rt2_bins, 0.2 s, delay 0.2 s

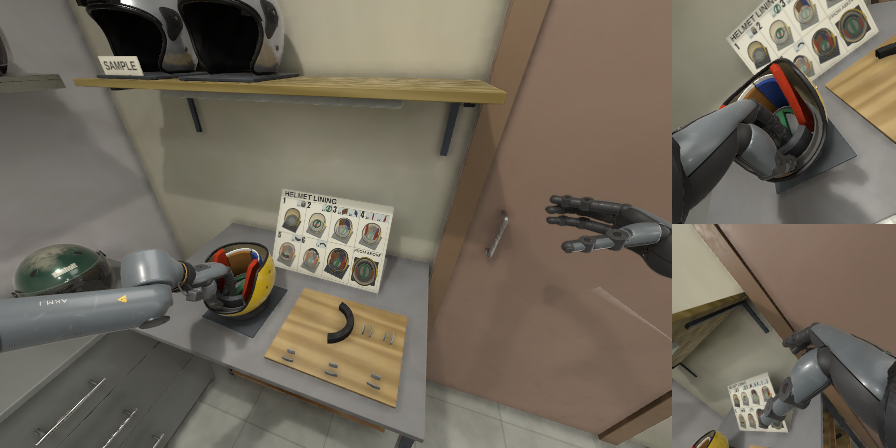R 477 -394 382, 46 86 -23, 89 -45 10, 96, tips 17 -13 122, 29 106 123, 6 107 125, -18 107 121. L 576 277 98, 3 -5 -100, -94 34 -4, 18, tips 16 -28 123, 25 -61 125, 6 -63 124, -14 -43 57. Base. Camera 139 -2 613, 83 -2 -55, -2 -100 0

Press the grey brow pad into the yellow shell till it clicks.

0 128 128 128 128 128 128 0 128 128 128 128 128 128 128 128 128 128 128 128 128 128 135 130 128 126 206 128 128 128 128 128 128 128 128 128 128 127 131 128 128 128
